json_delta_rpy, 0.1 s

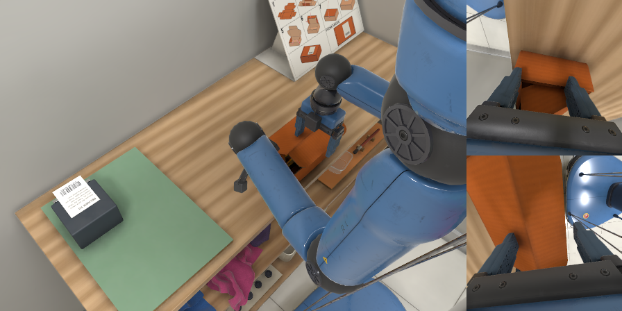R 397 -92 133, 2 1 -100, -100 -9 -2, 88. L 433 23 73, 4 -43 -90, 100 9 0, 69. Base. Camera 27 491 890, 48 -40 -78, -65 -76 -1

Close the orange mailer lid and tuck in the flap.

{"right": {"position": {"x": 1.1, "y": 0.2, "z": -2.2}, "rotation": {"roll": -0.1, "pitch": 0.3, "yaw": 0.0}, "grip": 0.67}}
